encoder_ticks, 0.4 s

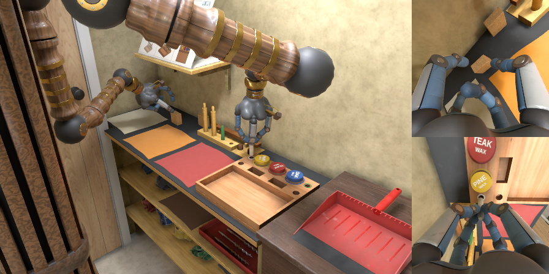R joints 33 66 -103 92 66 -73 -71, 663 -55 928, 3 10 -99, -71 70 4, 10, tips 0 -13 179, 15 0 179, 0 17 179, -15 0 178. L joints -13 -1 50 103 30 -68 48, 639 508 901, 71 -3 -71, -5 -100 0, 70, tips 0 45 179, 50 0 179, 0 -45 179, 26 0 114. Torso joints 521. Base. Camera -171 -857 1531, 54 71 -46, 78 -63 -5
2424,2801,872,3096,2797,1220,1237,10,0,-13,179,15,0,179,0,17,179,-15,0,178,1900,2040,2621,3224,2388,1274,2592,70,0,45,179,50,0,179,0,-45,179,26,0,114,521,0,0,2048

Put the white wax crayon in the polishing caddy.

2421,2795,875,3077,2809,1222,1219,0,0,-4,174,2,-1,172,1,3,172,-4,0,172,1900,2041,2621,3224,2388,1274,2591,70,0,45,179,50,0,179,0,-45,180,26,0,114,521,0,0,2048
